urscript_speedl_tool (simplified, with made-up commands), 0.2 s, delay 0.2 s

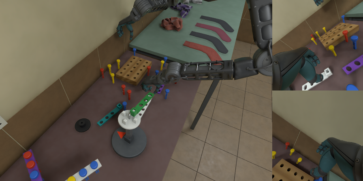R -57 549 956, 0 100 0, -88 0 47, 60, tips 15 9 124, 21 84 125, 4 84 125, -12 85 122. L 94 709 649, 0 100 1, 89 0 -45, 37, tips 15 -21 124, 24 -73 125, 6 -72 125, -10 -40 65. Base. Camera 797, 1 74 67, 100 -2 0

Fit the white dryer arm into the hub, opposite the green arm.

right: speedl(in_tool([0.000, 0.000, 0.000, 0.00, 0.00, 0.00]), a=5)
right: rq_move(96)
right: set_thumb([0.000, 0.000, 0.000])
right: set_index([0.000, 0.000, 0.000])
right: set_middle([0.000, 0.000, 0.000])
right: set_ring([0.000, 0.000, 0.000])
left: speedl(in_tool([0.010, -0.004, 0.033, 0.00, 0.00, 0.00]), a=5)
left: rq_move(157)
left: set_thumb([0.000, 0.000, 0.000])
left: set_index([0.000, 0.000, 0.000])
left: set_middle([0.000, 0.000, 0.000])
left: set_ring([0.000, 0.000, 0.000])
set_base([0.000, 0.000, 0.00])
